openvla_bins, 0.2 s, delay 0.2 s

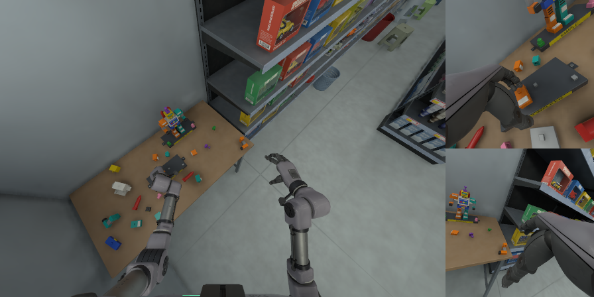R 214 96 668, -29 8 95, -8 -100 6, 96, tips 15 -12 123, 26 105 124, 5 106 125, -16 106 122, -40 102 103. L -356 167 920, 1 41 91, 69 66 -30, 68, tips 15 -5 124, 24 -88 125, 5 -89 125, -11 -40 66, -27 -38 59. Base. Head 0 66. Camera 980, 0 -41 -91

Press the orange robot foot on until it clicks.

128 128 128 128 128 128 255 128 128 128 128 128 128 128 128 128 128 128 128 128 128 128 128 129 131 128 128 128 182 128 128 128 128 128 128 128 128 128 128 128 128 128 128 128 128 128 128 128 128
